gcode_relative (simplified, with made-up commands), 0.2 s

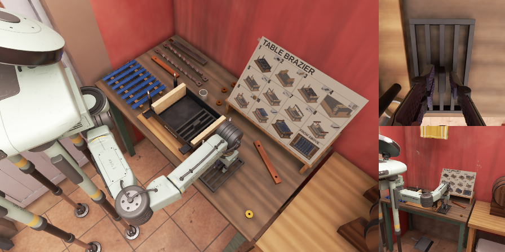R 598 -293 38, 0 0 -100, 27 -96 0, 26. Base. Camera 281 -621 1022, 25 48 -84, 89 -46 0

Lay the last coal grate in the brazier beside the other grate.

G91 G1 X-0.1 Y0.1 Z-0.4
